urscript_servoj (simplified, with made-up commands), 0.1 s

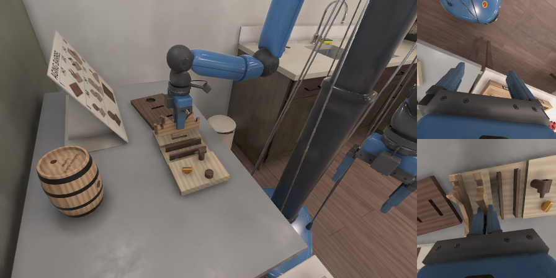R joints 12 0 103 0 -103 0, 429 -291 84, 1 0 -100, 20 98 0, 10. L joints 2 -27 139 0 -105 0, 284 223 158, 12 0 -99, -3 100 0, 94. Torso joints 830. Base. Camera 763 213 515, -54 -56 -63, -77 63 9
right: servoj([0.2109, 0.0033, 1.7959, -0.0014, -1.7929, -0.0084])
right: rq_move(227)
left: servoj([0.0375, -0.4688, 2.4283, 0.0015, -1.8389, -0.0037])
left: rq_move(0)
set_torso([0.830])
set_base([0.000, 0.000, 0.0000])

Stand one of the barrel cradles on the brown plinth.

right: servoj([0.1793, 0.0119, 1.8946, 0.0155, -1.8592, -0.0240])
right: rq_move(255)
left: servoj([0.0386, -0.4693, 2.4285, 0.0019, -1.8384, -0.0046])
